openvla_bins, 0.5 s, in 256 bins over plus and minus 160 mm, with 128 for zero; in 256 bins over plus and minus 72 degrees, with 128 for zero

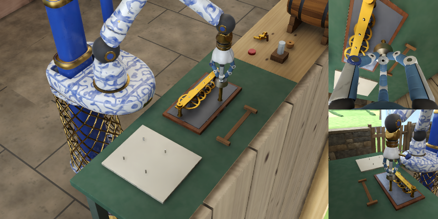R 237 -138 1719, 4 71 70, 76 43 -48, 20, tips 0 -18 146, 15 9 147, -15 9 147. Base. Camera 2094, -4 -71 -70

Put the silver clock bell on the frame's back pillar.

129 135 135 128 127 128 9 128 128 128 128 128 128 128 128 128 128 128 128
